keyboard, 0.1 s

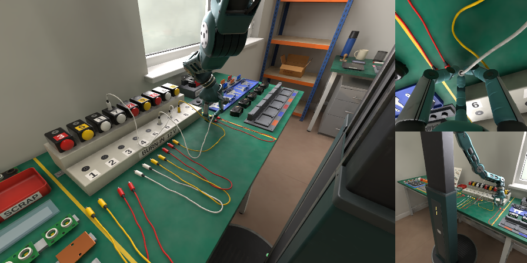R 61 412 686, 0 100 0, -100 0 -4, 11, tips 0 -13 152, 12 7 152, -13 7 152. Base. Camera 442, 1 58 82, 100 -2 0

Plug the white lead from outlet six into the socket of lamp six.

> x11
